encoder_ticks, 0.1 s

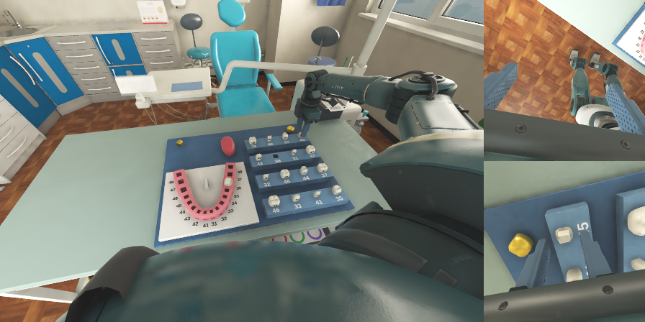R joints 79 64 -95 57 -86 75 -78, 487 -552 65, 0 0 -100, -95 32 0, 38. L joints 157 55 -122 96 -52 112 -142, 361 321 470, 0 0 -100, 0 -100 0, 110. Torso joints 468. Base. Head -30 48. Camera 98 -40 534, 58 -33 -74, -50 -87 0
2942,2772,970,2699,1065,2898,1163,38,3833,2678,660,3139,1451,3325,427,110,468,0,0,2048,1706,2595

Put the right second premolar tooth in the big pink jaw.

2932,2766,957,2691,1076,2874,1159,38,3833,2678,660,3138,1451,3325,427,110,468,0,0,2048,1708,2594
